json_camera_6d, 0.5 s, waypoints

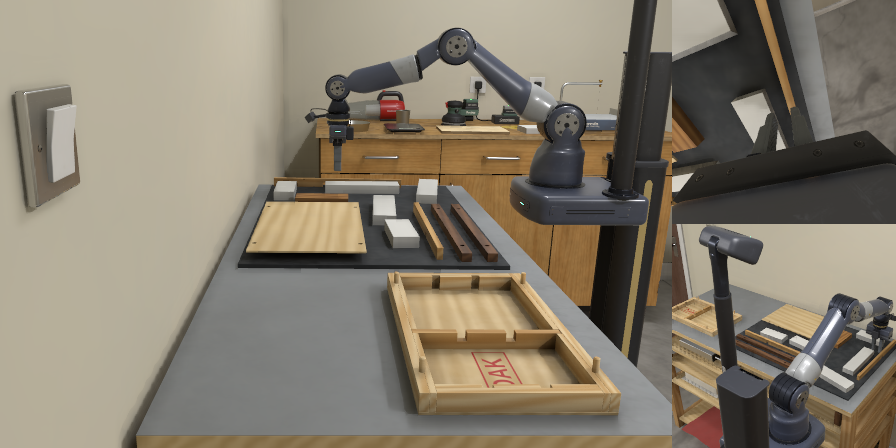R 5 -169 1850, -1 96 27, 2 -27 96, 22. Base. Camera 409, 1 -96 -27
{"arm": {"position": [0.005, -0.169, 1.850], "rotation": [-1.000, -0.014, 0.014, 0.017, -0.267, 0.964], "gripper": 0.022}, "base": [0.000, 0.000, 0.000]}

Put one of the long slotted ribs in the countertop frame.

{"arm": {"position": [0.005, -0.169, 1.849], "rotation": [-1.000, -0.014, 0.014, 0.017, -0.269, 0.963], "gripper": 0.022}, "base": [-0.001, -0.011, 0.000]}
